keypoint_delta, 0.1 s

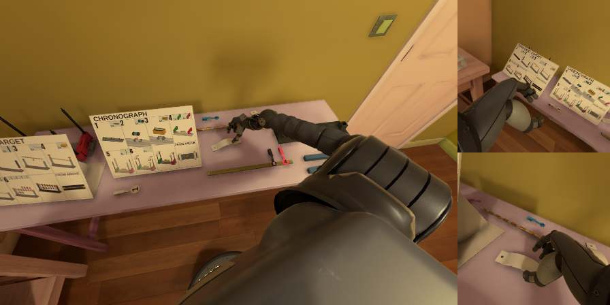R 12 655 564, -44 88 -17, -37 0 93, 30, tips 15 15 125, 15 78 125, 6 43 75, -10 40 66, -22 39 60. L -497 433 2, 48 58 66, 82 -1 -58, 38, tips 15 -20 124, 24 -73 126, 6 -73 125, -10 -40 66, -21 -39 59. Base. Head -40 54. Camera 710, 0 81 58, 100 0 0

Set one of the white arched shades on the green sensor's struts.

R485510494500500496496500505t500500500i500500500m500500500r500500500l500500500 L500500500503500497496500503t500501500i500500500m500500500r500500500l500500500 B500500500
